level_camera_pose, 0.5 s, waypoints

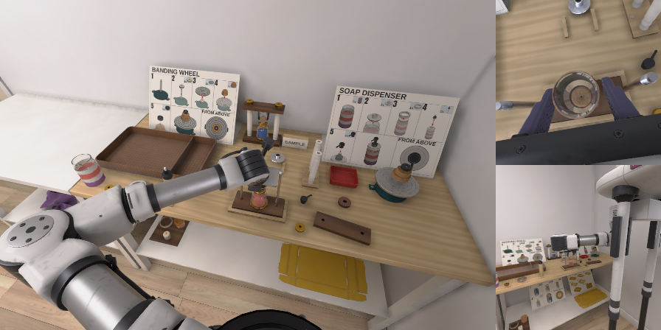R 38 527 483, 14 80 58, 98 -1 -22, 63. Base. Head 13 44. Camera 661, 0 69 72, 100 0 0
R509632371514580558598499478063 B500500500 E500500

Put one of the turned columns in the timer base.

R509609369
